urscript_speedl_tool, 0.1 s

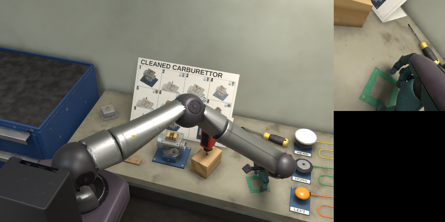R 332 1080 862, 0 100 -1, -6 1 100, 43, tips 15 7 120, 15 87 120, 6 44 74, -10 40 66, -21 39 60. Base. Camera 1097, 0 65 76, 100 0 0

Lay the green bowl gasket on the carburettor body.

speedl(in_tool([-0.004, 0.003, 0.025, 0.00, 0.00, 0.00]), a=5)
rq_move(142)
set_thumb([0.000, 0.000, 0.000])
set_index([0.000, 0.000, 0.000])
set_middle([0.000, 0.000, 0.000])
set_ring([0.000, 0.000, 0.000])
set_little([0.000, 0.000, 0.000])
set_base([0.000, 0.000, 0.00])
